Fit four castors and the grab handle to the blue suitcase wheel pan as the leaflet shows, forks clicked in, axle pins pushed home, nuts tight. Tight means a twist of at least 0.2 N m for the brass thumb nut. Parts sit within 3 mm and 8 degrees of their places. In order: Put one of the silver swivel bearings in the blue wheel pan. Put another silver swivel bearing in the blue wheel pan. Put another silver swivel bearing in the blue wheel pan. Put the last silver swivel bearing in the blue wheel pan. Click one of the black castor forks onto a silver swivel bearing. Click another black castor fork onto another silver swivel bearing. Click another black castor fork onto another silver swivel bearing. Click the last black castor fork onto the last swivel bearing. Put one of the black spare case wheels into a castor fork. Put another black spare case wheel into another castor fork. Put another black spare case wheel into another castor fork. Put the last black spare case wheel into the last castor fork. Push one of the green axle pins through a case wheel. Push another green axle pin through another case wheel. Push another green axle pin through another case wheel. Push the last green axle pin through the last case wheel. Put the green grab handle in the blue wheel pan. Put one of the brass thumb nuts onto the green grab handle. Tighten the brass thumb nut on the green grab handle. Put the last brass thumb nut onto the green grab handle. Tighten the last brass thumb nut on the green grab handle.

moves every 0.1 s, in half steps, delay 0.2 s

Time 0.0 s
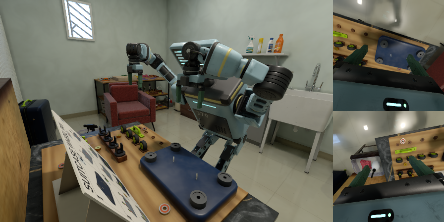C518 R453541497500600501565500424110e481502567 L528547413501600500567500425110e595517385

hold
R500496500 L500496500
R502488500e504488500 L500488500e494504496
R502480502e508474501 L502478502e490502495
R500470502e508464501 L502470502e490494497
R500462500e508458499 L500464500e492484501
R500456500e510454497 L500456500e492476503
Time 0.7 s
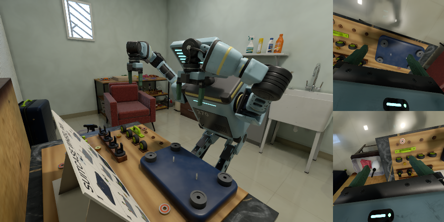C518 R453536497500600500565500424110e482497567 L528543414501600500567500425110e593516385

R500448500e512452497 L500448500e490472507
R500450500e510454497 L500450500e492472507
R500456500e508456499 L500456500e496470504
R500458500e506456500 L500458500498500500500e498466506
R500456500498500502500e506456500 L500456500e500462506
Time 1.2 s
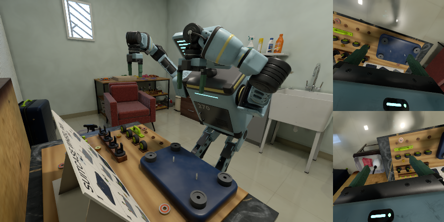C518 R453523497500600500565500424110e484484565 L528529414501600500567500425110e591509386

R500456500e506458500 L500456500e500460506
R500456500500500500500e506458496 L500458500e502460506
R500460498e506458496 L500460500e504460506
R500458500e506458498 L500458500e504458506
R500460500e504460500 L500460500e504460506
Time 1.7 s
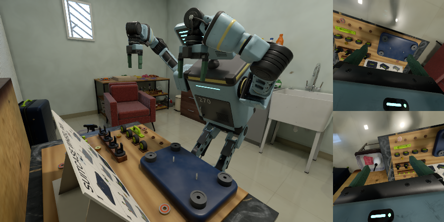C518 R454510497500600500565500424110e486473565 L528516414500600499567499425110e591498388

R500458500e506458500 L500458500e502458506
R500456500e506456498 L500456500e502458506
R500454500e506456500 L500454500500500502500e504456506
R502456500e506454500 L500456502e504456506
R500456500e508454499 L500456500e505454508
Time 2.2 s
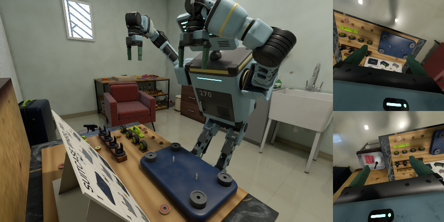C518 R454499497500600500565500424110e488461564 L528505414500600499567500425110e592486390

R500454500e508454499 L500454500e503454510
R500458500e508456499 L500456500e503456510
R500460500e508456499 L500460500e503460510
R500462500e506456500 L500462500e503460510
R500462500e506454500 L500460500e505458510
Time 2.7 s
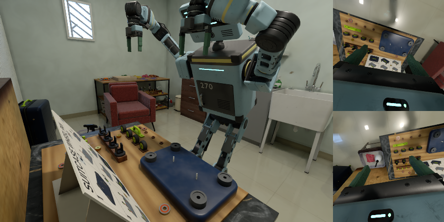C518 R454486498500600500565500424110e489448564 L528492414500600499567500425110e593474392

R500466498e508454499 L500466500e507458512
R498476498e506460498 L498478498e507466510
R498488498e502476496 L498488498502500498500e503480508
R498500498 L496498498
R498506498502500498500 L498504498
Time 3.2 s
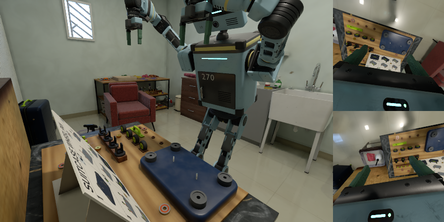C518 R454479497500600500565500424110e491438563 L528486414500600500567500425110e594464395

hold
hold
hold
R500496500
hold
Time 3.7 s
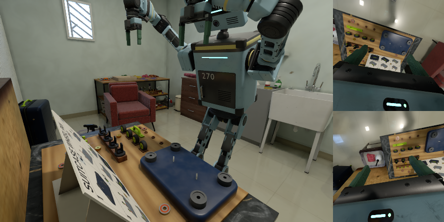C518 R453481497501600501565500424110e490438562 L528486413501600500567500425110e594465395

R498496502498498502500
R494494506498496504500 L500498500
R493492513499492508500
R489492515497490510500
R485490517497488510500
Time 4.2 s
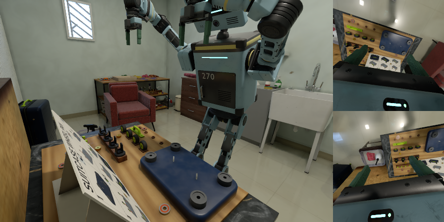C518 R452480498498600500568502426110e491438564 L528486413501600500567500425110e594465395

R482486521497486512500e510492525
R482484523497482516500e514490531
R480482528498478520500e515494537
R476484532498476522500e513500541
R474478534498472524500e514500547
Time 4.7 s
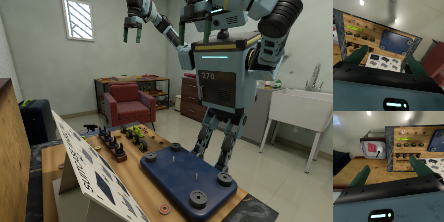C518 R447476504484599496578510438110e493437572 L528486413501600500567500425110e594465395

R474476534500470526500e516502549
R474476534500468528500e516506551
R477476536502464530500e518510555
R477472536505462534500e518512557
R479472536507460538500e518516559
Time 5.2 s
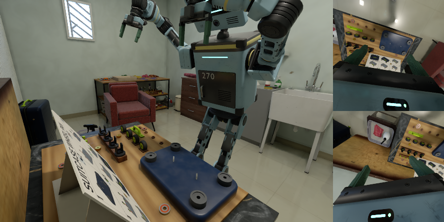C518 R440470514460591486588534467110e497438585 L528486413501600500567500425110e594465395

R480470534509458539500e518522559
R484468529511454543500e518526559
R490466523514452547500e516532559
R495462518516452549500e514536557
R499464514518452553500e512542553
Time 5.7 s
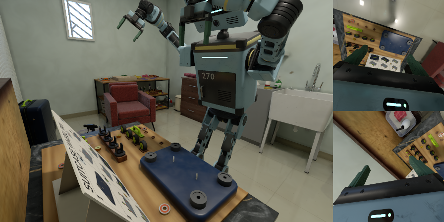C518 R436462521438574474576565504110e502445602 L528486413501600500567500425110e594464395

R503460508520454559500e512546551
R502452502517456563500e508552548
R498440496511462567500e501558542
R493434492501468570500e497560534
R493432488495472569500e492560529
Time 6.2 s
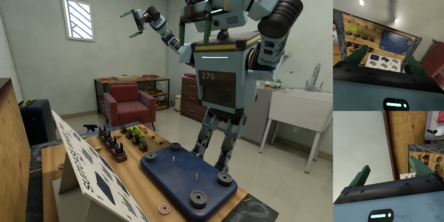C518 R436450523421538452520590538110e505458615 L528486413501600500567500425110e594465395

R501430486491474565500e488558521
R513436483491474563500e485558515
R528444478493472565500e483560509
R546450470495470567500e480558503
R563458463499470566500e476554498
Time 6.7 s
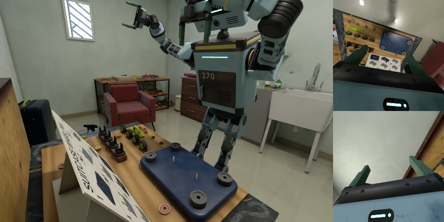C518 R438432518429486431454584530110e501474621 L528486413501600500567500425110e594465395

R579470458501468566500e473552492
R591484455503466568500e471550486
R599504453505464566500
R601516454507464564500
R597536455510462557500
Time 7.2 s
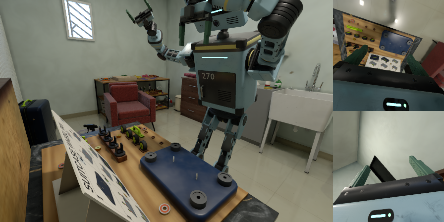C518 R460426506474455414408539508110e494488618 L528486413501600500567500425110e594465395

R589554455516462553500
R577570456522462547500e466528468
R567584459525464542500
R559596461529466542500
R550608466533468540500
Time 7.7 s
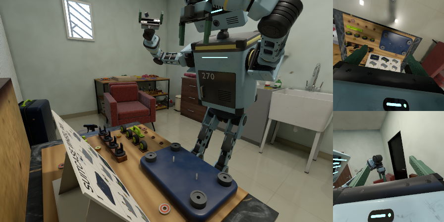C518 R484441494526469408403493475110e486496610 L528486413501600500567500425110e594465395

R542616471537472537500
R532620476541474537500e478504468
R525620482543476537500
R513620489543480537500
R504618494545484535500
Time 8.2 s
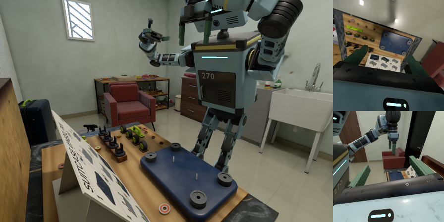C518 R495476486554521418422475442110e479499600 L528486413501600500567500425110e594464395

R494612500545486535500
R484606507545488535500e481496461
R477596512545490535500e483490465
R471586516545494533500
R467574518540496531500
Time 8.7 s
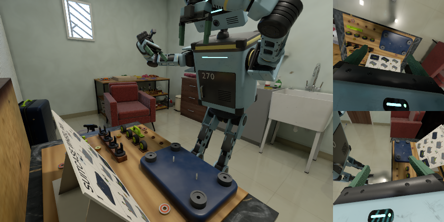C518 R492503487550563441437479425110e474500590 L528486413501600500567500425110e594465395

R463566521538498531500
R462554523536500529500
R462544523534502528500
R462536523532502526500e492486475
R462528523530502526500
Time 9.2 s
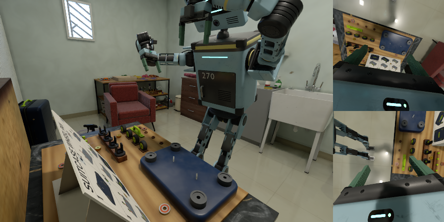C518 R482520493529591469443491419110e471498582 L528486413501600500567500425110e594464395

R465520521526504522500
R469514518522504520500
R473510516519504519500
R477508514517504515500
R481504511513504513500
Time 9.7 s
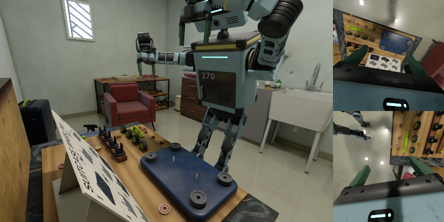C518 R472525499507600493441498419110e469495576 L528486413501600500567500425110e594464395

R485502509511502509500
R490502507506500506500
R494502504504500504500
hold
hold
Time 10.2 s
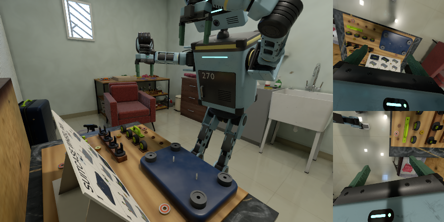C518 R469526501500600500440500420110e469495574 L528486413501600500567500425110e594464395

R499520492
R501546484500500500460
R500578474500500500460
R499598464500500500460e497532480
R499608456500500500460
